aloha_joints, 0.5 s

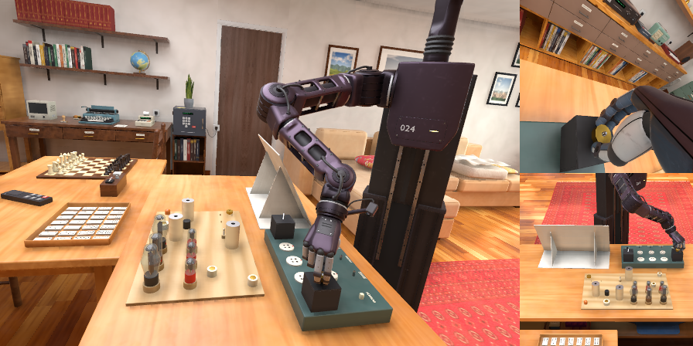R joints 79 40 -120 108 23 -56 99, 497 -127 909, 0 1 -100, 100 7 0, 18, tips 10 23 104, 20 52 105, 5 53 105, -9 33 53, -18 33 48. Torso joints 783. Base. Camera 1006 -31 1259, -85 -44 -28, -48 87 8
[1.387, 0.697, -2.100, 1.892, 0.396, -0.977, 1.719, 0.22, 0.010, 0.023, 0.104, 0.020, 0.052, 0.105, 0.005, 0.053, 0.105, -0.009, 0.033, 0.053, -0.018, 0.033, 0.048, 0.783, 0.000, 0.000, 0.000]

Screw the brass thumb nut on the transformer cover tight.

[1.327, 0.599, -2.009, 1.869, 0.502, -1.322, 2.014, 0.00, 0.017, 0.045, 0.096, 0.018, 0.043, 0.101, 0.004, 0.042, 0.099, -0.008, 0.033, 0.049, -0.017, 0.033, 0.045, 0.782, 0.000, 0.000, 0.000]
